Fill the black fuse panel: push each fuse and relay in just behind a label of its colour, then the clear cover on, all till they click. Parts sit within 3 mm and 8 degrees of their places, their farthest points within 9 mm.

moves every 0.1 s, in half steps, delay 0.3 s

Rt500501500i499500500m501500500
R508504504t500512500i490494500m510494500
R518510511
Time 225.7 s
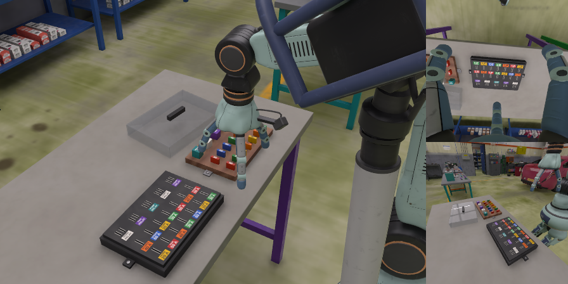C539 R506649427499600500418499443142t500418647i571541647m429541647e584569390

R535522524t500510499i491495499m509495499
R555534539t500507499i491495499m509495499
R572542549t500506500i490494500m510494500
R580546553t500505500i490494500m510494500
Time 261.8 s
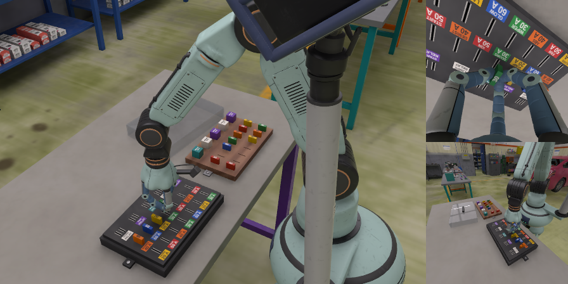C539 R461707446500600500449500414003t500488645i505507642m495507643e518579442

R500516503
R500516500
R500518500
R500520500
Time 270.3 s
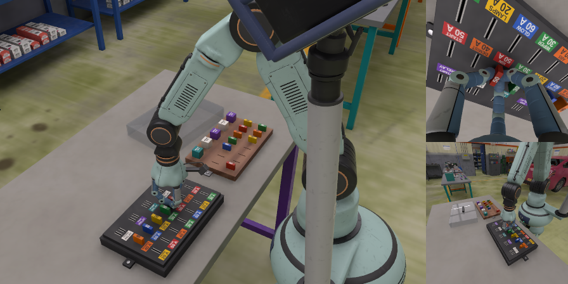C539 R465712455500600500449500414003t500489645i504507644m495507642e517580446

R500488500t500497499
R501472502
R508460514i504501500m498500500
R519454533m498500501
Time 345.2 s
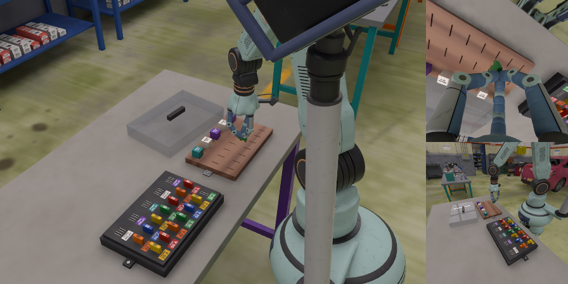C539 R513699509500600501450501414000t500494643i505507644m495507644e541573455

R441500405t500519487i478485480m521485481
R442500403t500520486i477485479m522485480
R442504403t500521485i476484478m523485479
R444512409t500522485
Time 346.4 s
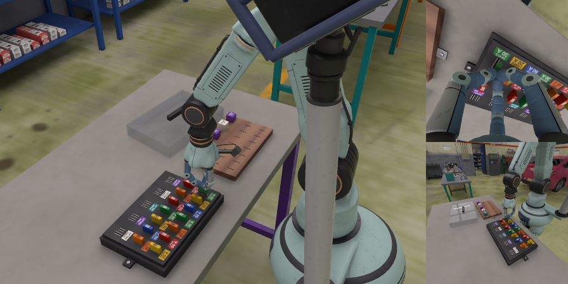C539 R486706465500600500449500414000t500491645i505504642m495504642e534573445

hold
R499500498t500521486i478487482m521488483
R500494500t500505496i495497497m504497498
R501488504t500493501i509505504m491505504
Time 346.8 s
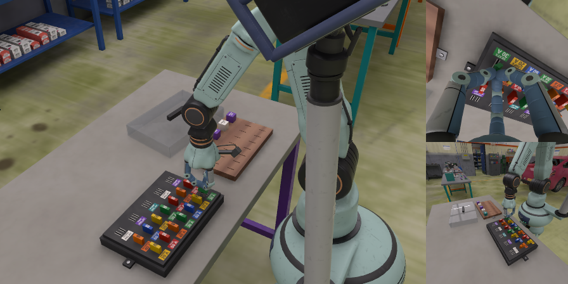C539 R487706465500600500449500414000t500490645i505503642m495503641e534573445

R503484510t500492502i510506505m490506505
R504486512t500491503i509506504
R504488509t500496501
R504492505t500499500i502501500
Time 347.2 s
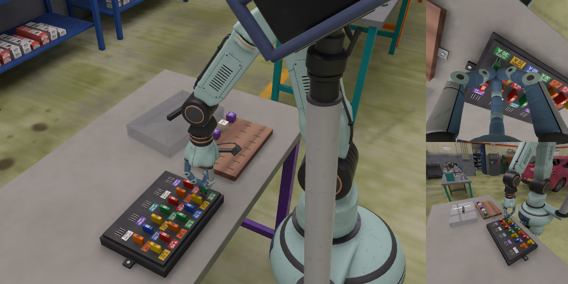C539 R487704465500600500449500414010t500485646i511506645m489506645e536572445

Rt500501500
hold
hold
R503504498500500503500t500497500i503502500m496502500
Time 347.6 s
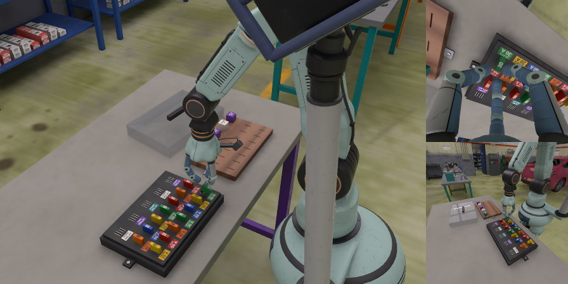C539 R488702467500600500449500414020t500482647i515509646m485509647e538572444

R505508494497500507500
R507516490498500514500m497502500
R507524490497498520500
R504526492496498515500
R500524497499500508500
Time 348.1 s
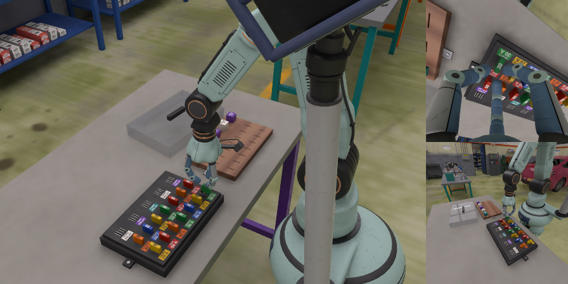C539 R488703466496600499449497414025t500479647i518510646m482510647e539571444

R497518500
R498512501
hold
hold
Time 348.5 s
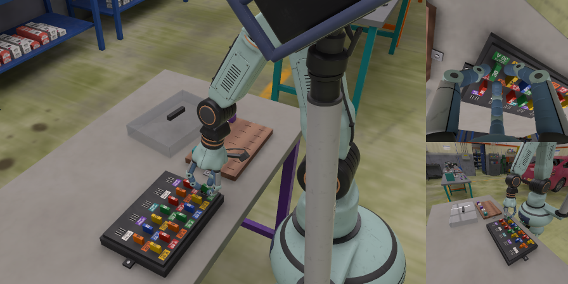C539 R488709465487599498451492413027t500479647i518511646m481511647e537572446

hold
Rt500506500i496497500m505497500
hold
Rt500506500i496497500m505497500
Rt500506500i496498500m505497500
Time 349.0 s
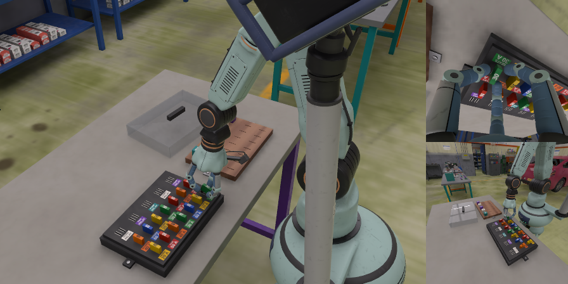C539 R488710465487599498451492414026t500479647i518511647m481511647e536572446

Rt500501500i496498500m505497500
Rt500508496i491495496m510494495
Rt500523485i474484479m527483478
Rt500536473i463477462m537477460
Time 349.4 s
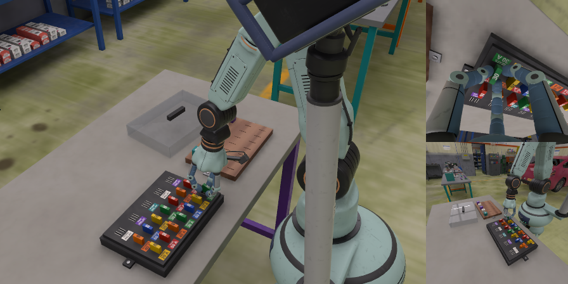C539 R488710465487599498451492413015t500486648i514508647m487508648e536572446

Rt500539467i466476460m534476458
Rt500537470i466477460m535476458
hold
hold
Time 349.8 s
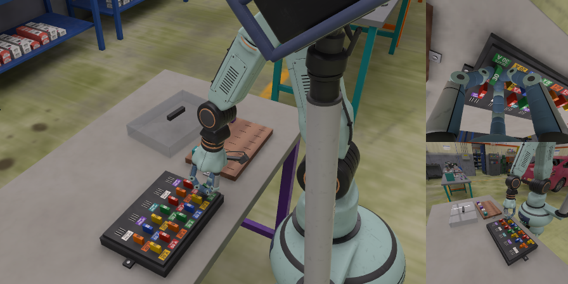C539 R488710465487599498451492413003t500488646i505507643m496507643e536572446

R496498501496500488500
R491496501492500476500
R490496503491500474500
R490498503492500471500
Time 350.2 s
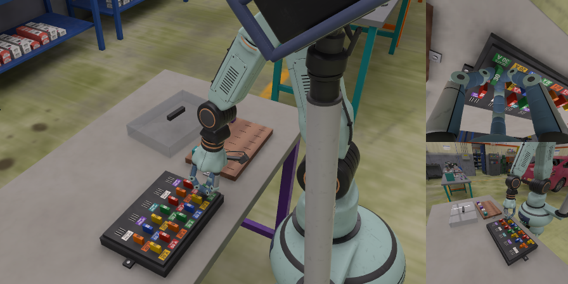C539 R488710465488599498450492414003t500489645i505507643m496507643e535573446

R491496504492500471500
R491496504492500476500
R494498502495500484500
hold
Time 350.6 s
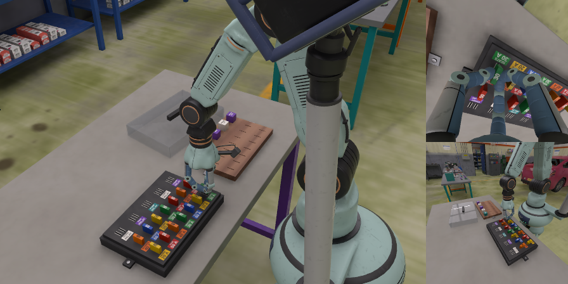C539 R487709465509599491449497414003t500489645i505507643m496507643e526576450

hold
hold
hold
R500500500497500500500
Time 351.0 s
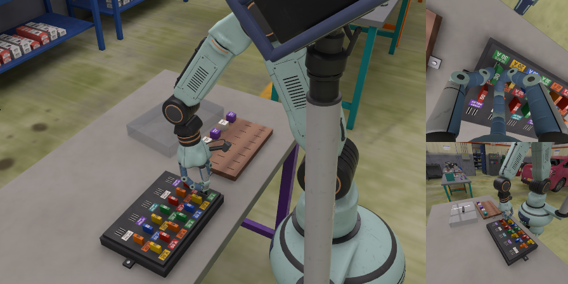C539 R486708465518598488449499414003t500489645i505507643m496507643e523578451

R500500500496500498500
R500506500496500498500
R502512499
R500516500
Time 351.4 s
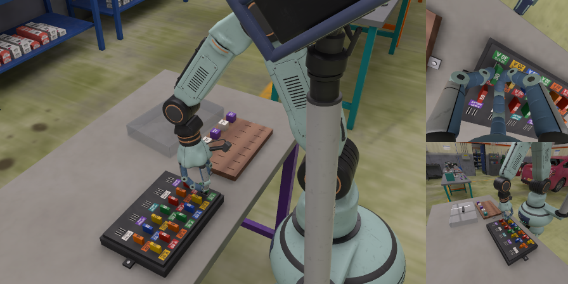C539 R486708465519597487449498414003t500489645i505507643m496507643e522578452

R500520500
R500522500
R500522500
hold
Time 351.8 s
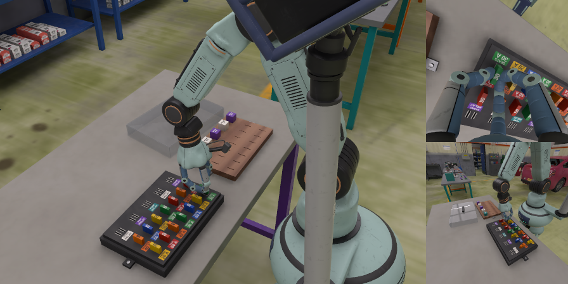C539 R486711465519597486449498414003t500489645i505507642m496507643e520580453

hold
R499508498t500528480i472480472m528479471
R499502498t500510495i489492493m511492493
R499500498t500499500i501500500m500501500
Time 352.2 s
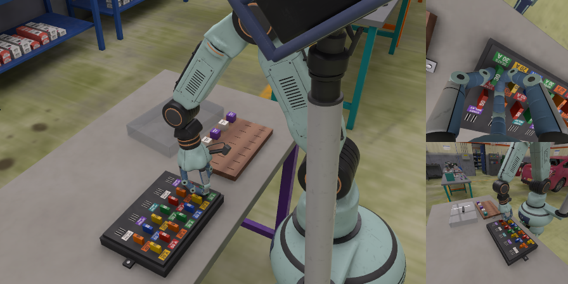C539 R486712465519597486449498414003t500490644i505508642m496508643e520580453

R500498500t500497500i502502500m498502500
R500488500t500496500i503502500m496502500
R501476502t500482500i516507502m483507501
R501464514t500477501i521508503m478509503
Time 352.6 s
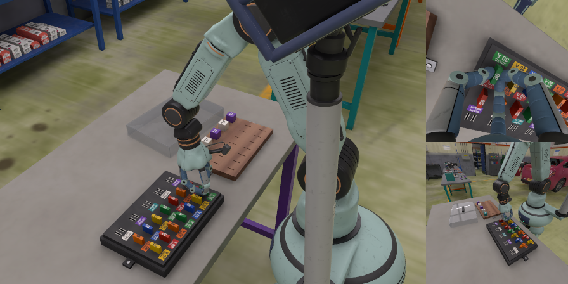C539 R486711465519597486449498414008t500486645i507509643m494509644e520580453

R502458533501500502500t500484501i519507503m481507503
R501466563504500505500m489504501
R500478589506500508500i505502500m495501500
R501490600507500510500i503501500m497501500
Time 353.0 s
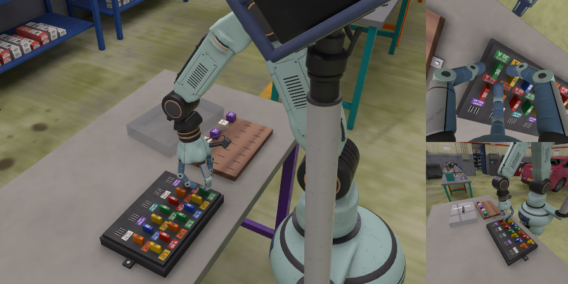C539 R486704469519597486449498414048t500465646i525516646m474517646e525577451

R502498602508500511500
R502500605510500510500m499500500
R501502603510500510500
R499506604510500510500
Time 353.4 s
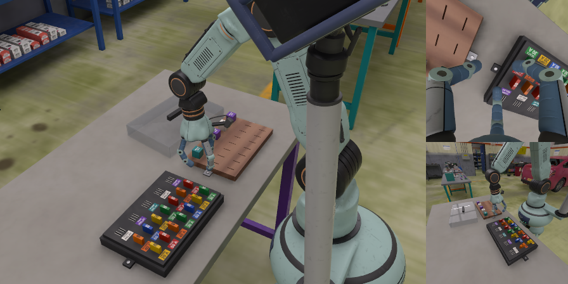C539 R486701490511599491449498414056t500464647i531518646m469518647e527578457

R501512603510500510500
R501524590508498511500
R501538573506498508500
R499552543505500504500
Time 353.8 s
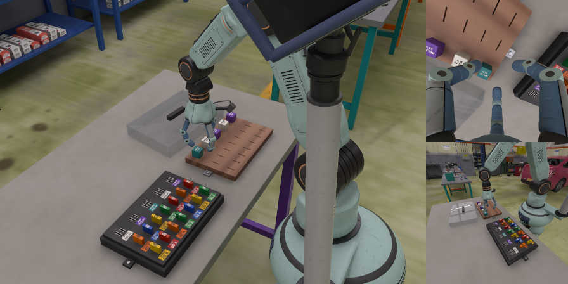C539 R487702513504600497449499414056t500464647i531518646m469518647e526581466

R499558516
R498544501
R500526497
R502512499
